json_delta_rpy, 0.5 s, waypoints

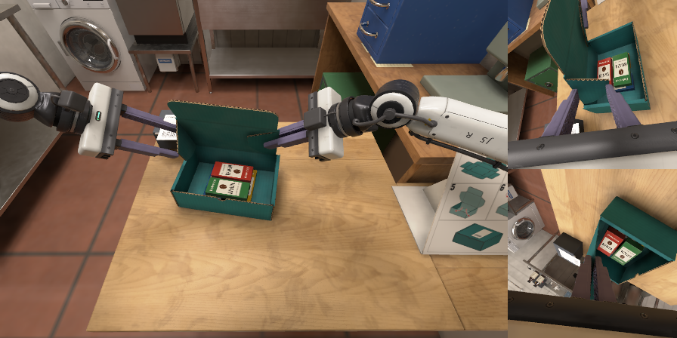R 531 -39 162, 33 69 -65, -91 5 -42, 6. L 522 186 172, 29 -71 -64, -91 1 -41, 52. Base. Head 0 52. Camera 145 0 546, 62 0 -78, 0 -100 0

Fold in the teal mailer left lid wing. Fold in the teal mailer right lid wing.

{"right": {"position": {"x": -18.2, "y": 4.8, "z": -11.0}, "rotation": {"roll": -0.2, "pitch": -11.0, "yaw": 1.3}, "grip": 0.00}, "left": {"position": {"x": -22.6, "y": -4.6, "z": -6.5}, "rotation": {"roll": -0.2, "pitch": -11.5, "yaw": -1.0}}, "base": {"forward": 0.2, "left": -0.1, "turn_left": 0.0}, "head": {"pan": -0.1, "tilt": 0.0}}
